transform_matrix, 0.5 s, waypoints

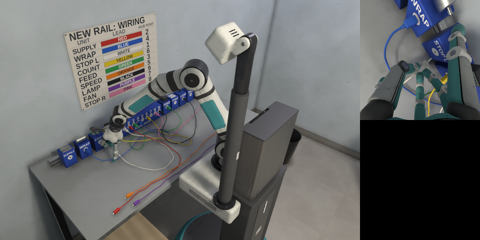R 600 287 67, 45 11 -89, 8 -99 -8, 9, tips 0 -12 147, 97 -32 142, 7 11 147, -7 11 146, -90 -29 145. Base. Camera -408 811 969, 57 -60 -57, -72 -69 1
matrix: 0.891 0.083 0.447 0.600 0.038 -0.993 0.108 0.287 0.453 -0.079 -0.888 0.067; gripper: 0.009; thumb: 0.000 -0.012 0.147; index: 0.097 -0.032 0.142; middle: 0.007 0.011 0.147; ring: -0.007 0.011 0.146; little: -0.090 -0.029 0.145
base: 0.000 0.000 0.000

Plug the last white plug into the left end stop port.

matrix: 0.892 0.074 0.446 0.614 0.031 -0.994 0.103 0.285 0.452 -0.078 -0.889 0.053; gripper: 0.000; thumb: 0.000 -0.009 0.145; index: 0.105 -0.034 0.135; middle: 0.005 0.007 0.145; ring: -0.007 0.010 0.145; little: -0.101 -0.032 0.139
